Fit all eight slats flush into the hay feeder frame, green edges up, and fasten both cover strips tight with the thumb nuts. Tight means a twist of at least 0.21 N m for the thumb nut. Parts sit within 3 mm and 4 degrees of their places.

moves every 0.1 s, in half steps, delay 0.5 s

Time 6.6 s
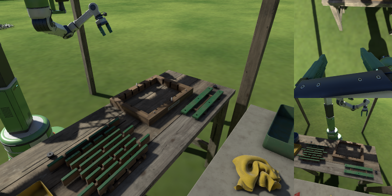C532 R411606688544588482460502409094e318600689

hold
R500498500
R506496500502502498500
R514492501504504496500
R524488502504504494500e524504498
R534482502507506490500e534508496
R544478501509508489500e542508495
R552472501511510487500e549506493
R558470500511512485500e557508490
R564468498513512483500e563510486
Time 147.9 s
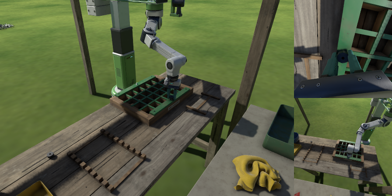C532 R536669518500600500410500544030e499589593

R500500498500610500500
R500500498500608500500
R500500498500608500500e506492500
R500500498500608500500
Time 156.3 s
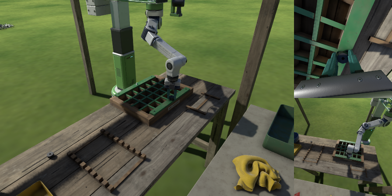C532 R536670518500600500592500462031e502584592

R498500498500612502500
R498500498500612500500
R498500498500604500500
R498500498500566502500
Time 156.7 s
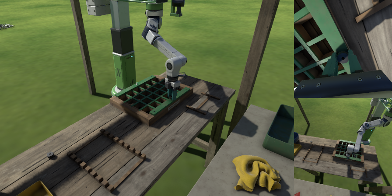C532 R536670518500600500546500411031e503583592

R498500500500526500500e518482497
hold
hold
hold
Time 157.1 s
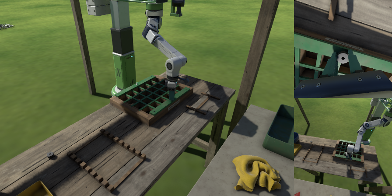C532 R536670518501600500468500405031e503582592

R498500500500502500510
R498500500500504500508
hold
R498498500500494500500
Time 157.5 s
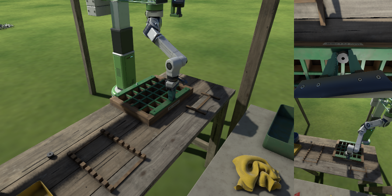C532 R536670518500600500450500414031e506579592

R500498500500456500500
R502498500500414500500
R500502502500392500500e492510499
R500500502500390500500
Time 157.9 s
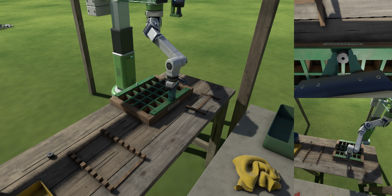C532 R536670518500600500448500415034e506579592

R500498500500390500500
R500502500500388500500e494512498
R500500500500388500500
R500498500500388500500
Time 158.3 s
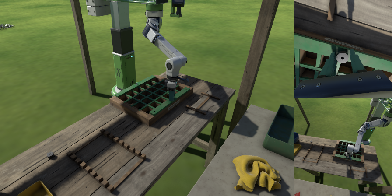C532 R536670518500600500496500400039e504581592

R500500500500390500500e494510502
R500500502500390500500
R500498500500388500500e494504504
R498500500500388500500
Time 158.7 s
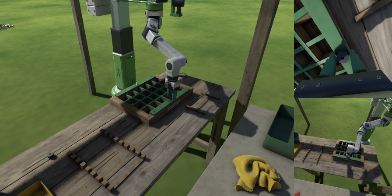C532 R536670518500600500569500427039e503583592

R500500500500388500500
R500500500500390500500e496508502
R500500500500390500500
R500498500500388500500e500502500
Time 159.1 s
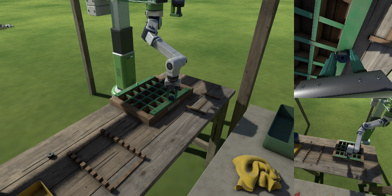C532 R536670518500600500599500488039e502585592

R500498502500388500500
R500498500500388500500
R500502500500388500500e498506502
R500500500500390500500
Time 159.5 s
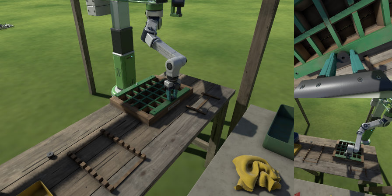C532 R536670518500600500571500570039e501588593

R500498500500390500500
R500500500500388500500e496504504
R500500500500388498500
R498498500500388500500e498500502
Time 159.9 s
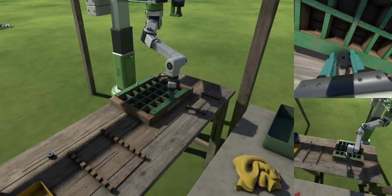C532 R536670518500600500509500600039e500589593

R498500500500390500500
R500498500500390500500
R500500502500388500500e496500502
R500500502500394500461
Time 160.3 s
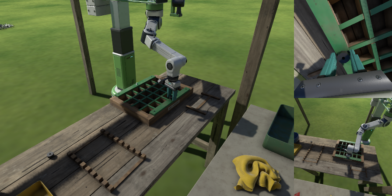C532 R536670518500600500434500576039e500590593

R500498500500430500500
R500500500500470498500
R500500500
R500500500500508500500
